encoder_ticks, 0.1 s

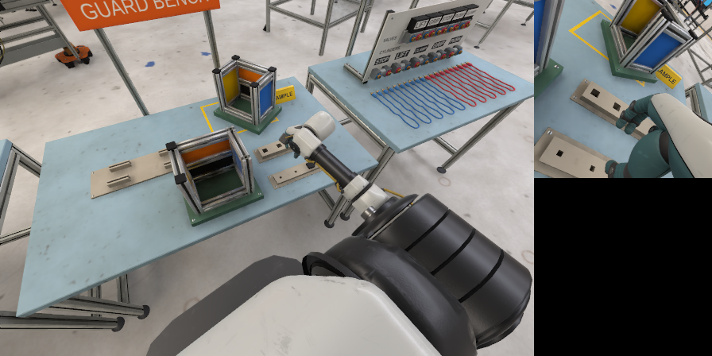R joints 1 39 101 26 -64 22, 455 -447 150, 0 0 -100, 97 -23 0, 44, tips 15 17 124, 24 76 125, 6 76 125, -10 40 66, -22 39 59. Torso joints 455. Base. Head -35 55. Camera 50 -47 766, 47 -33 -82, -57 -82 0
2054,2492,3192,2346,1319,2300,44,15,17,124,24,76,125,6,76,125,-10,40,66,-22,39,59,455,0,0,2048,1651,2673

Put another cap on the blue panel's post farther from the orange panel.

2018,2550,3111,2428,1432,2249,43,15,17,124,24,76,125,6,76,125,-10,40,66,-21,39,59,455,0,0,2048,1651,2673
